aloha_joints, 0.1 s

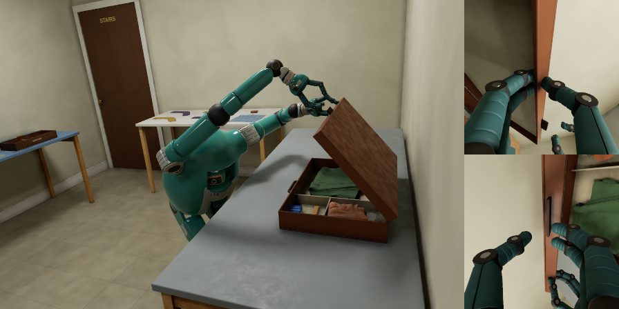R joints 165 10 -66 32 -96 75 33, 568 258 1241, 65 45 -61, -53 -30 -79, 27, tips 0 -23 146, 12 22 146, -12 21 147. L joints 148 137 -91 139 -156 42 72, 500 445 1182, 97 14 19, -18 -11 98, 0, tips 0 7 144, 12 -9 147, -12 -12 148. Torso joints 312. Base. Camera 1458 -863 1506, -77 55 -31, 61 79 -10
[2.587, 2.398, -1.595, 2.420, -2.724, 0.726, 1.252, 0.00, 0.000, 0.007, 0.144, 0.012, -0.009, 0.147, -0.012, -0.012, 0.148, 2.877, 0.167, -1.144, 0.565, -1.667, 1.311, 0.584, 0.21, 0.000, -0.023, 0.146, 0.012, 0.022, 0.146, -0.012, 0.021, 0.147, 0.312, 0.000, 0.000, 0.000]

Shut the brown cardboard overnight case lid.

[2.585, 2.389, -1.591, 2.422, -2.711, 0.729, 1.252, 0.00, 0.000, -0.010, 0.135, 0.012, 0.010, 0.137, -0.012, 0.016, 0.132, 2.839, 0.175, -1.157, 0.595, -1.680, 1.281, 0.596, 0.16, 0.000, -0.019, 0.146, 0.012, 0.019, 0.146, -0.012, 0.018, 0.147, 0.312, 0.000, 0.000, 0.000]
